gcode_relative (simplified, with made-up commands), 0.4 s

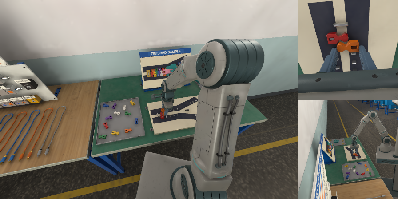R 454 152 56, 0 0 -100, 92 40 0, 43. Base. Head 12 49. Camera 0 166 669, 65 14 -75, 21 -98 0

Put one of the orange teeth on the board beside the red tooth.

G91 G1 X-0.6 Y1.1 Z-12.6 A0.0 B0.0 C0.0 S33.4
